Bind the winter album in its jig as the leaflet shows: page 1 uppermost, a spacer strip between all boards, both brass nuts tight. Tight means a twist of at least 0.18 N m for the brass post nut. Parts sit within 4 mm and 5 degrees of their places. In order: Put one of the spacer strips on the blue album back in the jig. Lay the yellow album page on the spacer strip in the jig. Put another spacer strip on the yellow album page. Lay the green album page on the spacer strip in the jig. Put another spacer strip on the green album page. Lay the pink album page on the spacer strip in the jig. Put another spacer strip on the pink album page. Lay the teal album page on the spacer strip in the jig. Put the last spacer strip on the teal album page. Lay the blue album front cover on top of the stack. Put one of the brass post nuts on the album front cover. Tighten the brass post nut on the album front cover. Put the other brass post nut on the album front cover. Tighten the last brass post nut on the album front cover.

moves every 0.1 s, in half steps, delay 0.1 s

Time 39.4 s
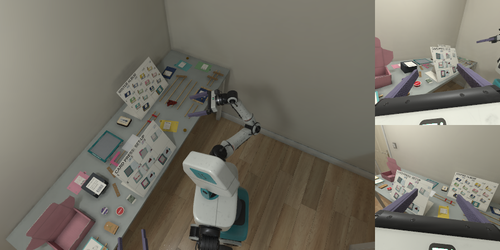C557 R487773460407536505507503600128e589813443 L412812287476507597592470525128e494840208

hold
R500496500 L500496500
R500488500e500486500 L500486500e500486500
R500474500e501474499 L500474500e500472500
R500462500e500462500 L500462500e500462500
R500452500e497454503 L500454500e499456499
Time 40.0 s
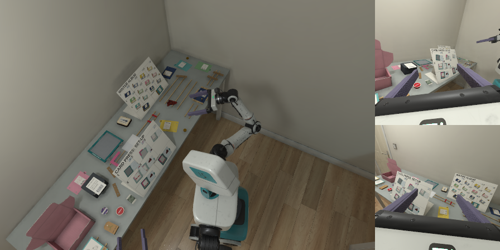C557 R487769460407536505507503600128e589810443 L412807287476507597592471525128e494837208

R500450500e497452503 L500450500e499454499
R500452500e499454501 L500452500e499456499
R500456500e500458500 L500456500e499458499
R500462500e500462500 L500462500e500462500
R500462500e500464500 L500462500e500462500
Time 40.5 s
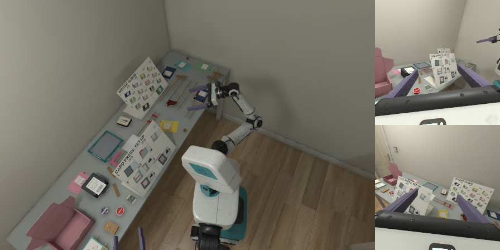C557 R487756460407536505507503600128e588797444 L412794287476507597592470525128e493825207

R500464500e501464499 L500464500e501464501
R500462500e501462499 L500462500e501462501
R500458500e500460500 L500460500e500458500
R500460500e500460500 L500460500e500460500
R500462500e500462500 L500462500e500462500
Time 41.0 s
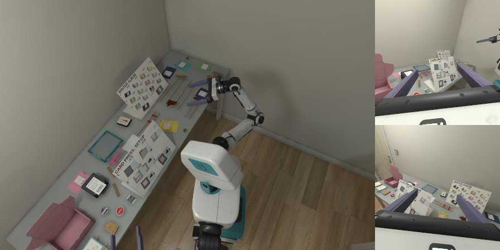C557 R487744460407536505507503600128e588784444 L412783287476507597592470525128e493812207

R500462500e500462500 L500462500e500462500
R500462500e500462500 L500462500e500462500
R500468500e503466497 L500468500e501464501
R500478500e502476494 L500478500e504472504
R500490500e500486497 L500490500
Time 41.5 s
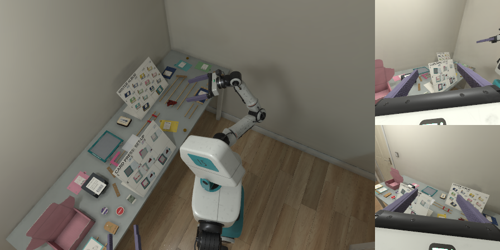C557 R487736460407536505507503600128e588776444 L412774287476507597592471525128e494804207

hold
hold
hold
hold
R499492477517490493492 L496504504500500500497
R493484451537480485485 L489512512499500499485
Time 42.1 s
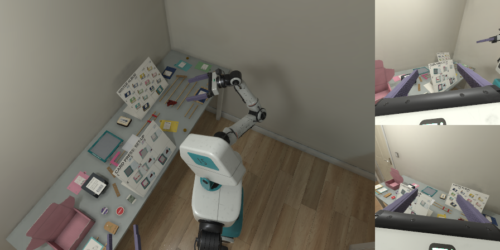C557 R487735460407536505507503600128e589774443 L412774287476507597592470525128e494802208

R480488420554464476500 L477530525496498496500
R470496398563452468484 L465546539493496493474
R466510400558446468500 L460556548491496492500
R466520409546444472500 L459558549491494492500
R471530410537440474492e429446538 L459562552490494491481
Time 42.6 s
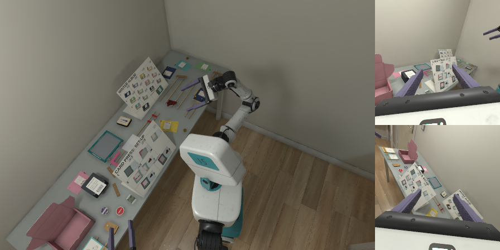C557 R482734438417556496468460586106e576759455 L405783295475513596590468528096e489801209

R473540407531434474500e445442520 L455566554485494492500
R474548405525428474492e467434501 L452568554484494491481
R482552406517422475500e462444504 L451568555483494493500
R492556410507418477500e451454507 L452570557481496494482
R502558416492414479500 L450572560480496496500
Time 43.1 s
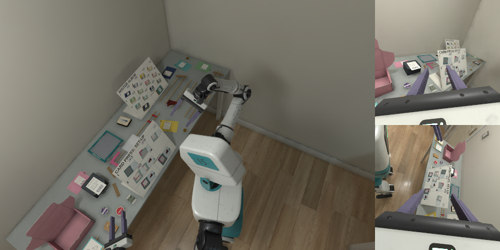C557 R476745413445578471417455535090e562742460 L393801310472527592586465536058e476804216

R511558421479412481500 L450574560478494494500
R517552435462416485500 L446576561477494496500
R525546447447420488500 L444578563476496500500
R528542466432432493500 L446580564475496502500
R527538484422446495500 L449580564475496502500
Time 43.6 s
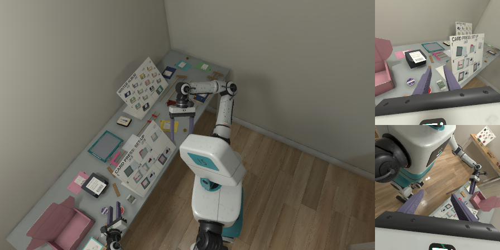C557 R479760394499570428410468470090e543746467 L379821326471546584584470545040e461806231

R521532497428464497500e464668511 L458566556479498503500
R514526505442484496500e481666488 L470550543483498504500
R512522508452494497500e500642473 L478540534485498505500
R512522511456496498500e511610467 L479536532488500505500
R515528516449498497500e531610453 L478542540485500505500
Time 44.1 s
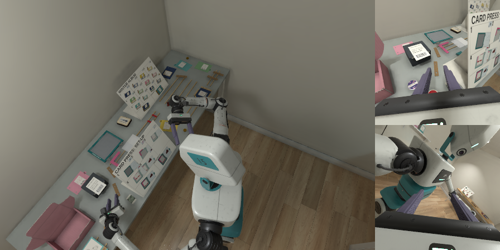C557 R485769393525516404418450470090e536788468 L368838340469560574584481551040e450806247

R518540522435508495500e561628423 L473552551481498507500
R524552527423516493500e586628394 L472558561479500508500
R533564526417528491500e609608365 L474556560484500509500
R541572520417540488500e626580339 L479548551486500509500
R552574511421548486500e631542322 L486532533489500506500
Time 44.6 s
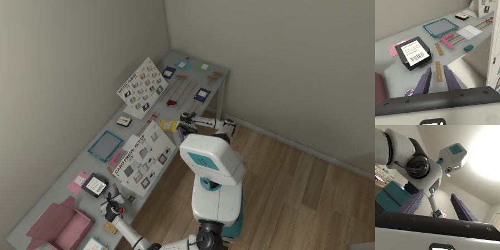C557 R490781399513453413415449515090e555820444 L361852354465569564585495552040e444805265

R560574502427554483500e619506314 L493516517
R564570488432560480500e606474308
R565560478438562480500e582450314 L499502501499500501500
R554542476454552483500 L500500500
R538526478468536488500
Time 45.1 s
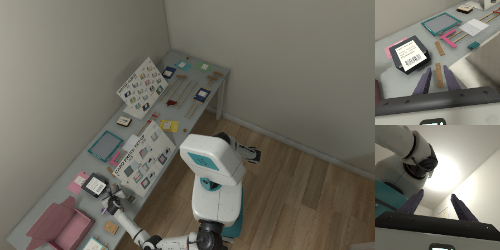C557 R507800399466411469439496579090e587819393 L359856359463571561586500552040e443805272

R518514486484518494500
R504504496
hold
hold
L499508501
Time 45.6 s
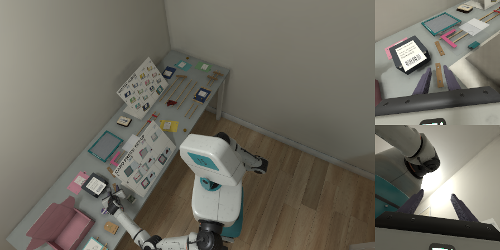C557 R512804396456411489454512588090e590812378 L359856359463571560586500552040e443805272

L499518504499498499500
L498532509496498496500
L496542510493500496500
L498536509
L499522504
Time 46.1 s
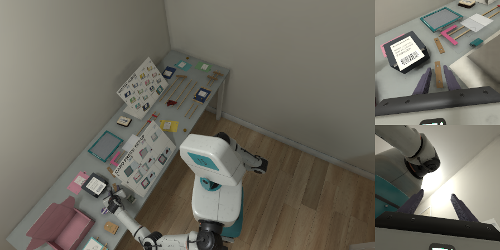C557 R512804396457411489454512588090e590813378 L359864361465574558585500552040e443805279

L500510500
hold
hold
L500500500500500500460
hold
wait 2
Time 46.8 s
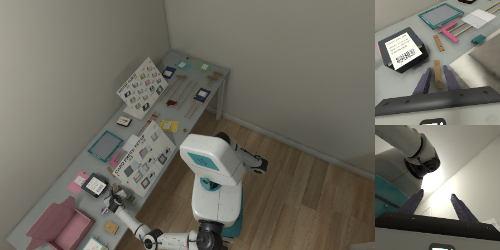C557 R512804396457411489453512588090e590813379 L359866361465574558585500552040e443805279

hold
hold
hold
hold
hold
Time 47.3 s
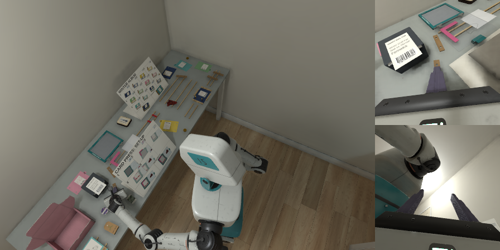C557 R512804396457411489453512588090e590813379 L359866361465574558585500552000e443805279

hold
L500500500500500500535
hold
hold
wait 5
L500496500
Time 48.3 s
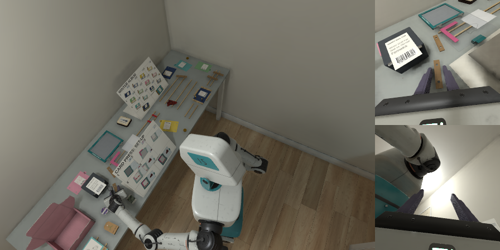C557 R512804396457411489453512588090e590813379 L359866361465574558585500552035e443805279

L500488500
L499474499
L499458499
L499456499
L500468500
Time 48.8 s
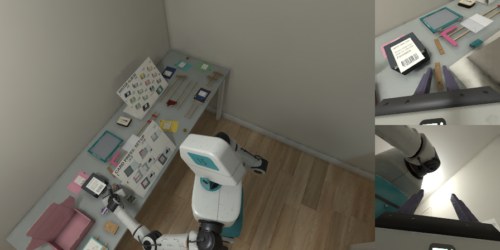C557 R512804396457411489453512588090e590813379 L359859361464573558585500552035e443803277

L500484500
L500494500
hold
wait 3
L500508500
L500520500499500499500
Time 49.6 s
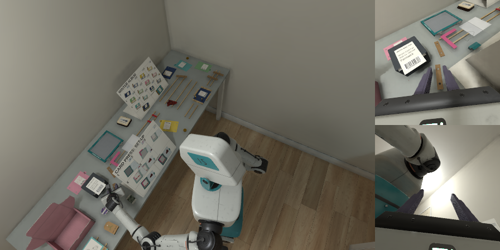C557 R512804396457411489453512588090e590813379 L359856361464574558585500552035e442802276

L500536500
L501544501499500499500
L501538501
L499522501
L499510501
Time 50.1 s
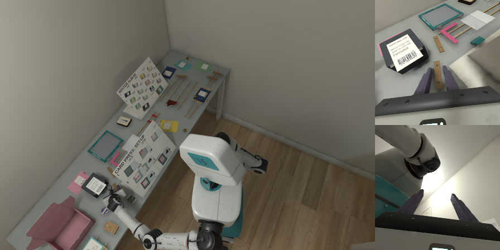C557 R512804396457411489453512588090e590813378 L359865361465575557585500552035e443804279

hold
hold
L500500500500500500465
hold
hold
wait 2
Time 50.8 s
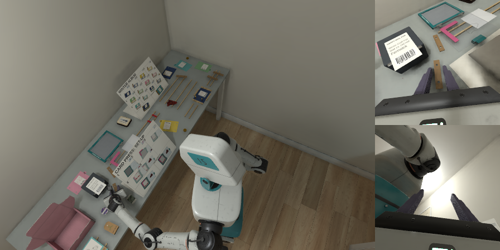C557 R512804396457411489453512588090e590813379 L359866361465575557585500552016e443804280

hold
hold
hold
L500498500500500500535
hold
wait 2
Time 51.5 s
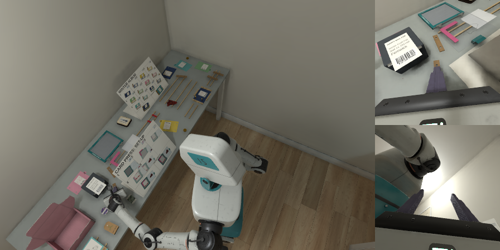C557 R512804396457411489453512588090e590813379 L359866361465575557585500552000e443804280

hold
hold
L500496500
L500490500
L500476500
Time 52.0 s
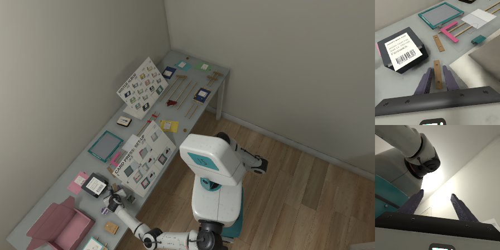C557 R512804396457411489453512588090e590813379 L359865361465575557585500552035e443804280

L500458500
L500454500
L500468500
L500484500
hold
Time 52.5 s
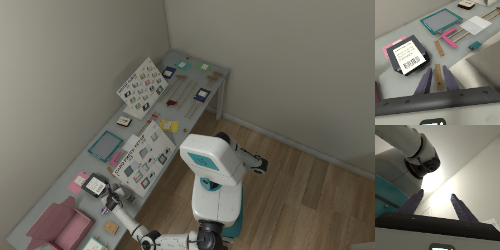C557 R512804396457411489453512588090e590813379 L359856361465575557585500552035e441801277

hold
hold
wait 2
L500508500
L500518500
L501536499499502499500
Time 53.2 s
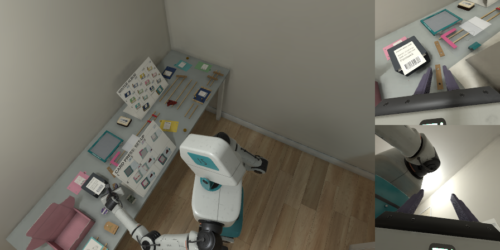C557 R512804396457411489453512588090e590813379 L359856361465575557585500552035e441801277

L501546499
L501538501
L499524501
hold
hold
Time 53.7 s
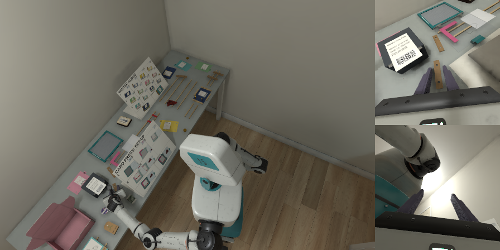C557 R512804396457411489453512588090e590813378 L359865361466575557586500551035e443803281

L500500500
L500502500500500500465
L500500500
hold
hold
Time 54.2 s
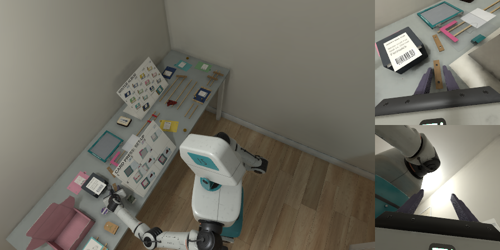C557 R512804396457411489453512588090e590813378 L359866361466575557586500551031e443803281

hold
hold
hold
hold
L500500500500500500535
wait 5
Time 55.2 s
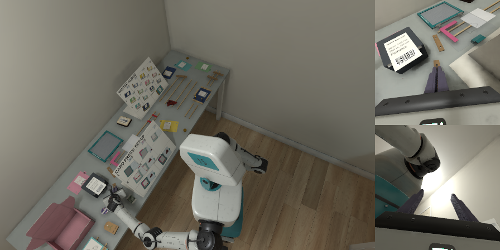C557 R512804396457411489453512588090e590813379 L359866361466575557586500551015e443803281

hold
hold
L500496500
L500490500
L499476499
L500458500
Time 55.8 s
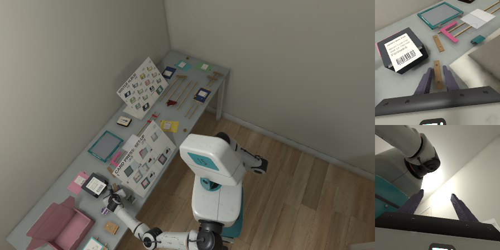C557 R512804396457411489453512588090e590813379 L359865361466575557586500551035e442803280

L500454500
L500468500
L500484500
hold
hold
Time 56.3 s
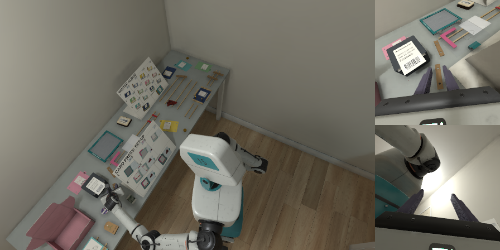C557 R512804396457411489453512588090e590813379 L359856361466575557586500551035e441800277

hold
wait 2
L501508499503500503500
L503518497504500504500
L501538496507500504500
L500548500509500505500
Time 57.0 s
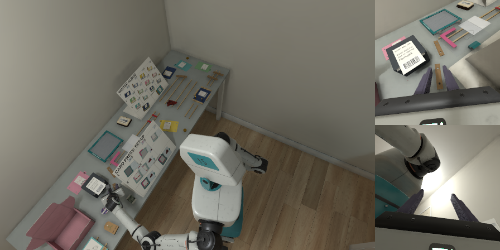C557 R512804396457411489453512588090e590813379 L359858361465574558586500551035e442802276

L499546501
L497528503
L499512504
hold
hold
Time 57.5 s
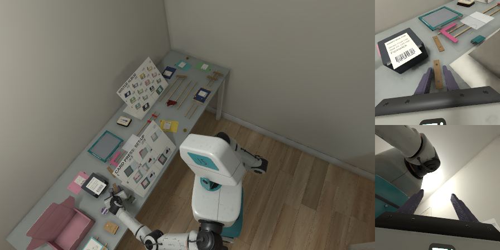C557 R512804396457411489453512588090e590813378 L359867361464571561586500551035e444806278

L500500497500500500465
hold
L500500500
hold
hold
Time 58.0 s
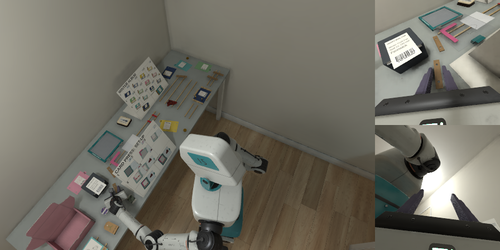C557 R512804396457411489453512588090e590813379 L359867361464570561586500551022e444806278

hold
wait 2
L500490500
L500476500
L501450499e495492482
L507430495499500499500e491488471
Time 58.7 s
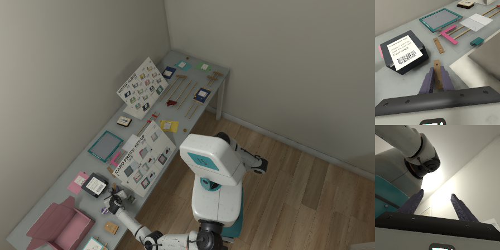C557 R512804396457411489453512588090e590813379 L359863361464571561586500551021e444806277

L526432480496500496500
L547446459494498495500
L550464429493486493500
L540478404491474492500
L522476391491466492500
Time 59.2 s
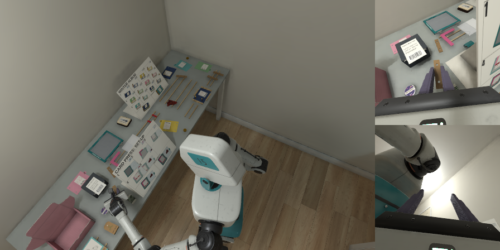C557 R512804396457411489453512588090e590813379 L368848349461575554581500558021e444804261

L503468388494460492500
L490464387494458492500
L486462386494458492500
L483458386495458493500
L485458388495458493500
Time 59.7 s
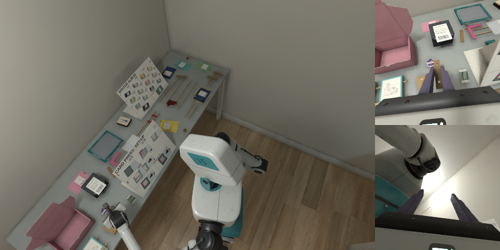C557 R512804396457411489453512588090e590813379 L367838319450580533554500584021e449800242

L483458389497458492500
L483458389497460492500
L483460389497462492500
L486460389498464493500
L489462389498466493500
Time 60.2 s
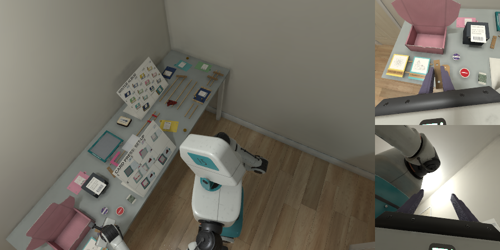C557 R512804396457411489453512588090e590813378 L363827289447584511520499598021e451793232

L489460389498466493500
L491462390498466493500
L491462390498466493500
L492462389499464492500
L492462391501464493500
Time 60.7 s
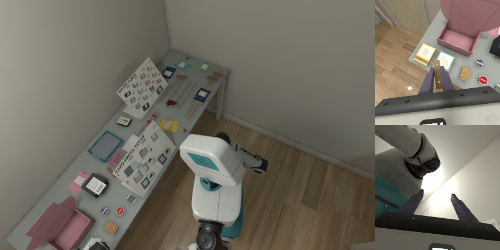C557 R512804396457411489453512588090e590813378 L361816258452588495488499599021e453785226

L494466407500466494500
L497472422498468496500
L498482448500478497500
L498492472500488500500
L499496489
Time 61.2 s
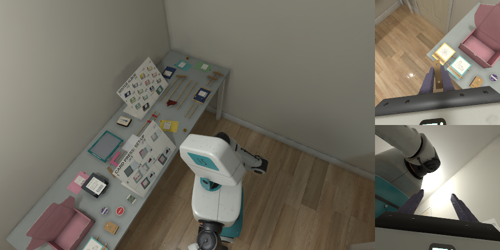C557 R512804396457411489453512588090e590813378 L360809238460590484462499592021e452779225

hold
hold
hold
B500500499
B500500495
B500500489
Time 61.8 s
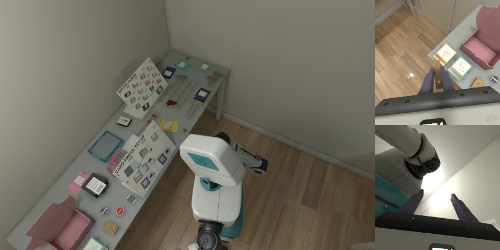C557 R512804396457411489454512588090e590813378 L360809237459590483461500592021e452779225

B500500483
B500500477
L499500501 B500500471
B500500466
R501500501 L499500501 B500500461
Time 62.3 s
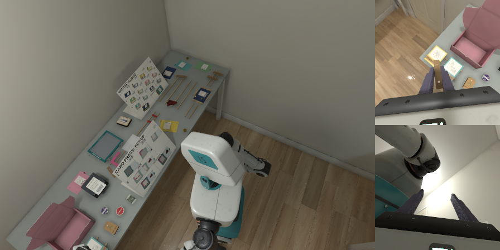C557 R517804397456411493461512591090e593813374 L352809252458590487469500595021e445779231

L499500501 B500500455
B500500450
R500500500 B500500446
L500500503 B500500442
B500500437
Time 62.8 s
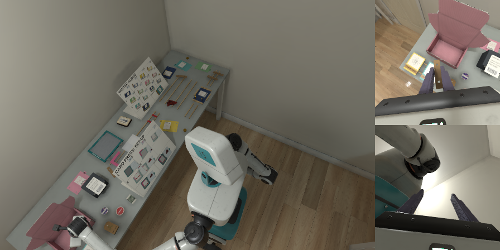C557 R530804399455411501479512597090e600813363 L341809287456590494487500599021e428779248

B500500433
B500500430
B500500427
B500500424
B500500421
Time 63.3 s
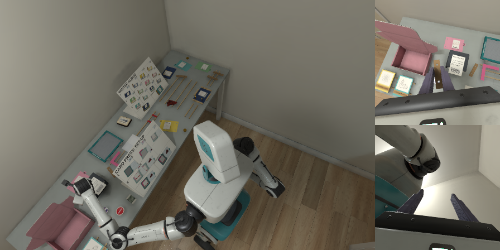C557 R549804397457411514508512599090e606813340 L336809345457590507516500599021e407779286

B500500419
B500500418
B500500416
R501500499 L501498501 B500500415
B500500415
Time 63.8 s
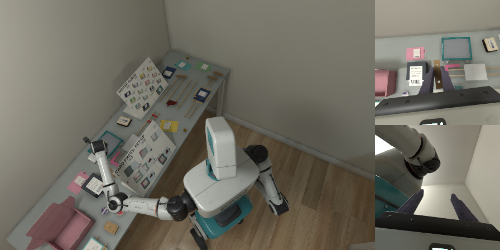C557 R567804390463411525536512593090e606813322 L347809400460590519543500590021e399779318

B500500415
B500500415
B500500416
B500500418
B500500419
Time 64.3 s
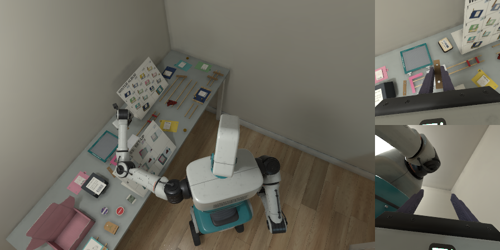C557 R584804375473411536563512577090e598813299 L379809455469590531570500572021e402779362

B500500421
B500500423
B500500426
B500500429
B500500432
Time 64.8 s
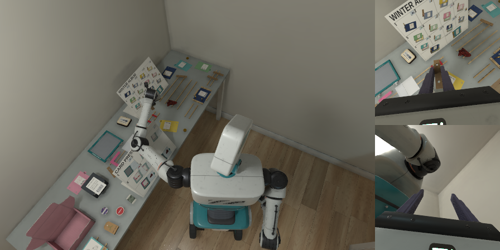C557 R594804359485411542583512555090e586813281 L421809495479590539588500548021e417779399

L497500500 B500500436
B500500440
B500500444
B500500449
B500500454
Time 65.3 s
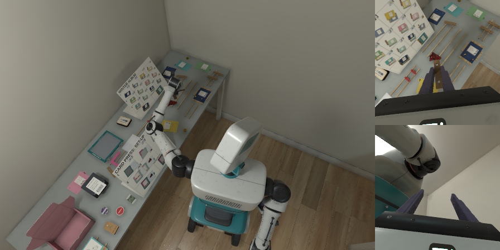C557 R598804344495411545593512534090e572813269 L462809516488590543596500527021e436779425

R499500501 L499500499 B500500459
B500500465
B500500470
B500500475
B500500481
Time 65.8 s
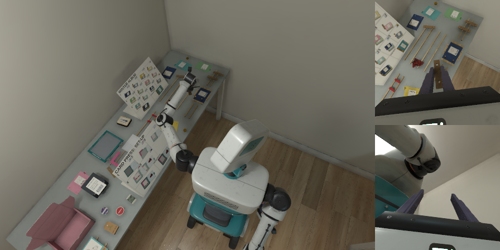C557 R599804335501411545597512521090e562813264 L488809524494590544599500513021e450779438

R501500501 B500500487
L497500500 B500500493
B501500494
B503500485
B507500468
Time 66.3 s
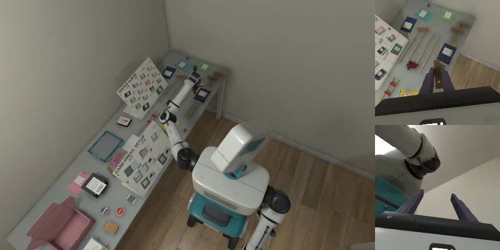C557 R600804332503411545598512517090e559813263 L496809526497590544600499509021e455779442

L504500501 B510500451
R500500500 B512499440
L503500500 B513499436
B513499439
B511500448
